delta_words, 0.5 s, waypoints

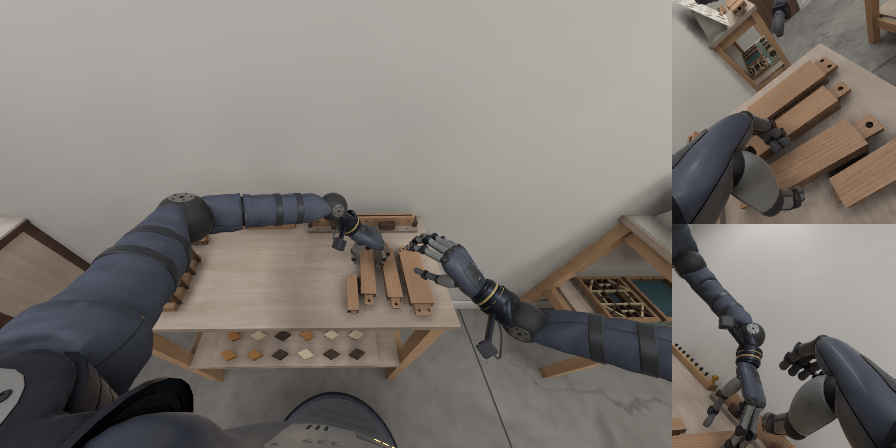R 189 447 302, -61 50 61, -36 -87 35, 57, tips 15 11 125, 21 83 126, 4 83 125, -12 84 122, -28 86 109. L 96 579 384, 0 100 -7, -100 0 4, 52, tips 15 -13 124, 24 -80 125, 6 -81 126, -10 -40 66, -21 -39 60. Base. Head 12 47. Camera 617, 0 73 68, 100 0 0

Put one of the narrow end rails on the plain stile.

R right 0 open 1t500500500i500500500m500501500r500500500l500500500 L left 4 down 16t500500500i500500500m500500500r500500499l500500500 B500500500 E501500
